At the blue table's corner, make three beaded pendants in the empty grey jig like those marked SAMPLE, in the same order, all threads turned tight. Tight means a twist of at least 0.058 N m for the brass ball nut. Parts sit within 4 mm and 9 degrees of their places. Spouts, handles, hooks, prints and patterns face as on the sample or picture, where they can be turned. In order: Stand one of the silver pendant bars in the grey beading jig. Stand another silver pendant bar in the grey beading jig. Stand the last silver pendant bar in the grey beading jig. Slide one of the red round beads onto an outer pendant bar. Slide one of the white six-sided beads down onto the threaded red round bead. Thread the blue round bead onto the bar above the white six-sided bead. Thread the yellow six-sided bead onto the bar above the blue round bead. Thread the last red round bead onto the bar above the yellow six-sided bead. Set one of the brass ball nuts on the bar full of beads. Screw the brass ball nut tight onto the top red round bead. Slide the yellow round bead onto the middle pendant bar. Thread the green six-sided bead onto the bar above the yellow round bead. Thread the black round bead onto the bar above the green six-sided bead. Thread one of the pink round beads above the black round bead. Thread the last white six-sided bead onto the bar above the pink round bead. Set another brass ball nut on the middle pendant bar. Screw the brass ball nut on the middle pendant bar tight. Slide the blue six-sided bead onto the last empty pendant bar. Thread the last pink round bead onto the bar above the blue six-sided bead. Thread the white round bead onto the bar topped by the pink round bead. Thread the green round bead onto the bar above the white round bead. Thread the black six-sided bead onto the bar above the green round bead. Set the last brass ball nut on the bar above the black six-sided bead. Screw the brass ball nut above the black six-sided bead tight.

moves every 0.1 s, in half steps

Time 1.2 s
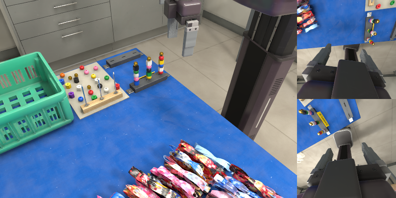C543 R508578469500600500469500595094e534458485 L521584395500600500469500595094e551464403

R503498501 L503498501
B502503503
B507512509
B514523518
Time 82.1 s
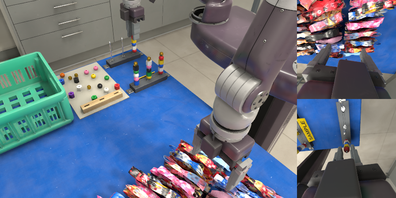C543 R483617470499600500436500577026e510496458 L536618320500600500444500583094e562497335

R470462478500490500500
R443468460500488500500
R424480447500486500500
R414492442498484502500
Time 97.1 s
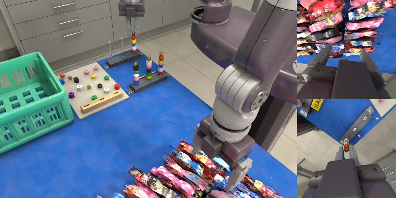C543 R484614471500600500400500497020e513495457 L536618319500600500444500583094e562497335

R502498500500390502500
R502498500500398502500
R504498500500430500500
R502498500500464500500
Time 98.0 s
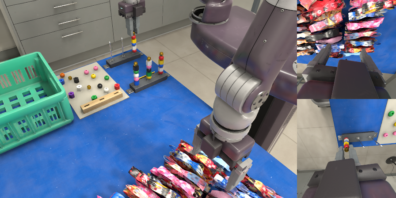C543 R484614471500600500424500435012e513495457 L536618319500600500444500583094e562497335

hold
hold
R502498500500508502500
R502500500500520500500
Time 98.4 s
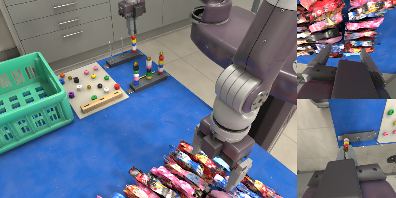C543 R484614471499600500421499439013e513495457 L536618319500600500444500583094e562497335

R502500500500546500500
R502500500500580500500
R504500500500602500500
R502500500500608500500
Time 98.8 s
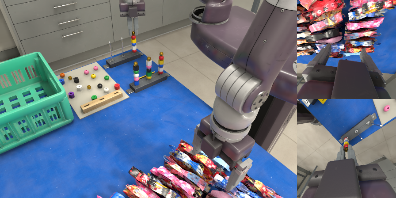C543 R484614471499600500400499497013e513495457 L536618319500600500444500583094e562497335

R502500500500608500500
R502500500500608500500
R502500500500608500500
R502500500500606500500
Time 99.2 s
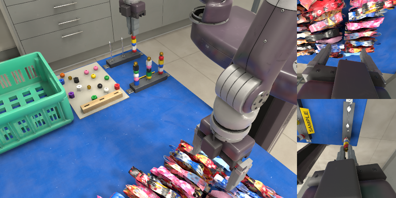C543 R484614471499600500430499572013e513495457 L536618319500600500444500583094e562497335

R502500500500606500500
R502500500500608500500
R500500500500608500500
R500500500500608500500
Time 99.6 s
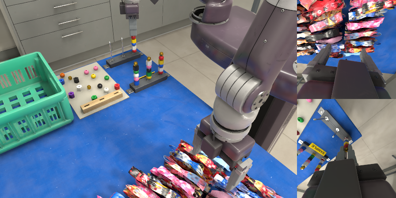C543 R484614471500600500505500600013e513495457 L536618319500600500444500583094e562497335

R502500500500608502500
R502500500500608502500
R502498500500608500500
R502498500500608500500
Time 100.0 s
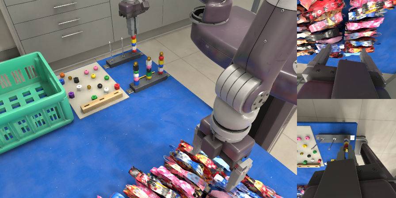C543 R484614471500600500577500564013e513495457 L536618319500600500444500583094e562498335

R502500500500608502500
R502498500500608502500
R502498500498608500500
R500498500498608500500
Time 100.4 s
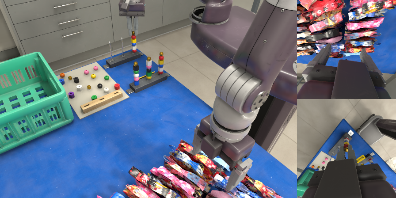C543 R484614471500600500599500486013e513495457 L536618319500600500444500583094e562497335

R502498500500608500500
R502498500500608500500
R502498500500608502500
R502498500502606500500
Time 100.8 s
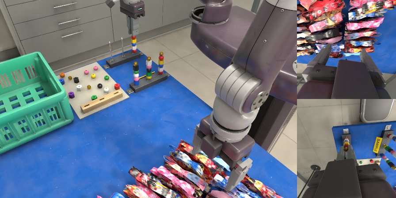C543 R484614471499600500557500418013e513495457 L536618319500600500444500583094e562497335

R502498500500608500500
R502498500500608502500
R502498500500582500500
R502498500500538500500
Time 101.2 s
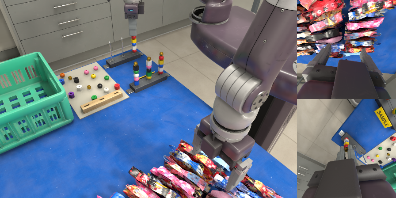C543 R484614471500600500493500400013e513495457 L536618319500600500444500583094e562497335

hold
hold
R502498500500500500507
hold
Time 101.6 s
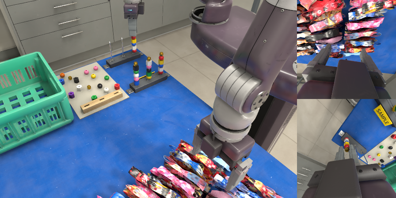C543 R484614471499600500491500400020e513495457 L536618319500600500444500583094e562497335

R502498500500492500500
R502498500500454500500
R502498500500412502500
R502498500500394502500
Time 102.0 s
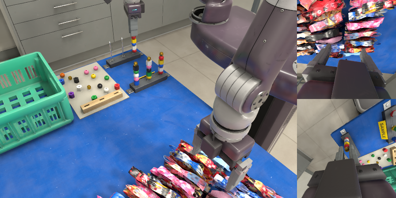C543 R484614471499600500536500407020e513495457 L536618319500600500444500583094e562497335

R502498500500392500500
R502498500500392500500
R502500500500392500500
R504500500500390500500
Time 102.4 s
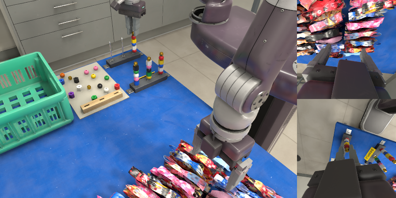C543 R484614471499600500593501464020e513495457 L536618319500600500444500583094e562497335

R502498498500390500500
R502498498500392500500
R502498500500392500500
R504498500500392500500
